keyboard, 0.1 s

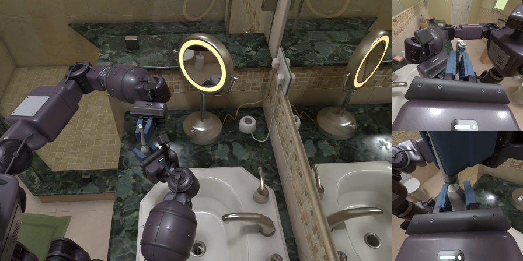R -148 780 569, -70 14 71, 71 -1 70, 28. L -139 700 565, -15 -1 -99, -99 7 15, 11. Camera 1087, 1 77 64, 100 -1 0

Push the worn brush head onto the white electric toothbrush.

R> x28 L> f6 x10
